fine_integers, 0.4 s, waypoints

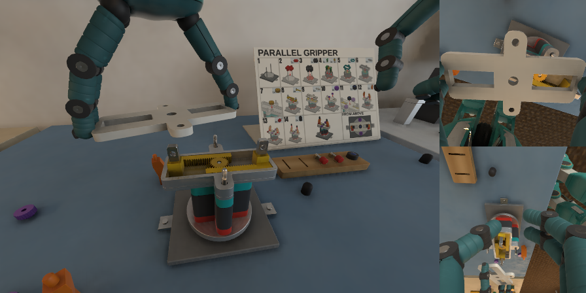R 344 -250 223, 0 31 -95, -100 -8 -2, 24, tips 0 -21 145, 12 20 147, -12 20 147. L 383 13 191, -1 0 -100, 30 -95 0, 126, tips 0 82 141, 12 -81 143, -12 -81 143. Base. Head -9 30. Camera 197 -15 249, 85 -14 -51, -16 -99 0
34383,-25022,22319,-21260,19615,3136,2426,0,-2145,14499,1152,1955,14651,-1151,2025,14655,38264,1297,19072,-31038,-4730,126,12610,0,8236,14143,1151,-8090,14295,-1152,-8089,14252,0,0,0,-1623,5320

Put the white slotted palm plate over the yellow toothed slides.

34367,-25027,22332,-21254,19610,3141,2436,0,-2156,14496,1151,1967,14646,-1152,1949,14645,37372,-3213,17664,-31478,-629,90,12610,0,7501,14464,1151,-7391,14631,-1152,-7511,14494,1,7,3,-1600,5317
